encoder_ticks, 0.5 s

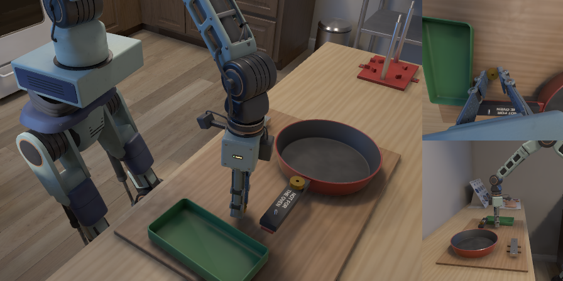R joints 15 45 -6 88 6 47 -33, 557 -187 51, 0 0 -100, -17 99 0, 28. Torso joints 399. Camera 763 -743 642, -35 72 -60, 90 45 1
2222,2563,1977,3045,2118,2588,1668,28,399

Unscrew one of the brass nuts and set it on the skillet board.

2209,2581,1958,3045,2142,2573,1748,18,399
